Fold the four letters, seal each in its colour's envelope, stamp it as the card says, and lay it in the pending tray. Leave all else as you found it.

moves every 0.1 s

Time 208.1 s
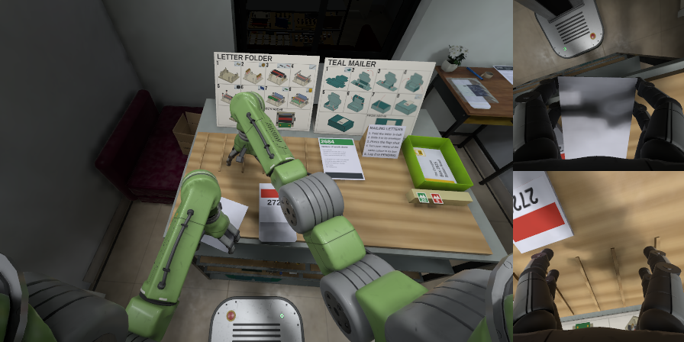C555 R494662366500600500405500530126t519426646i518574646m482574647r482426646e526598295 L470667301500600493408503539096t518557647i518445647m482448647r482552647e449615232 E500555

B481437543
B481435545
B480434546
B481435545
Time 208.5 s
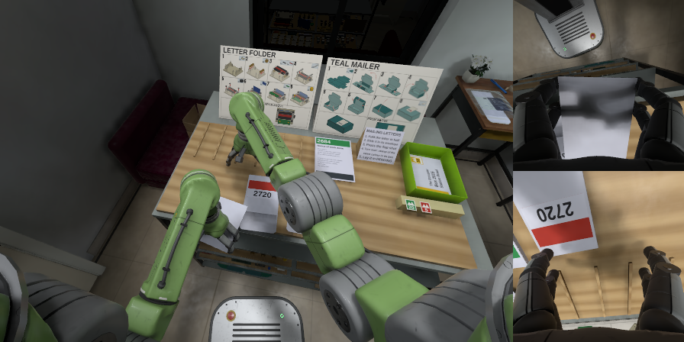C555 R493662366500600500405500530126t519426646i518574646m482574647r482426646e527598295 L469667302500600493408503539096t518557647i518445647m482448647r482552647e451615231 E500555

B482438543
B483443539
B484450534
B487458528
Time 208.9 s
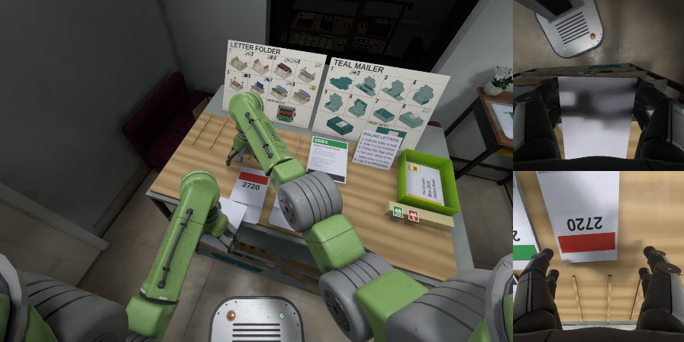C555 R492662366500600500405500530126t519426646i518574646m482574647r482426646e523598296 L469667302499600493408502539096t518557647i518445647m482448647r482552647e447615233 E500555

B490468522
B493479515
B496490507
hold
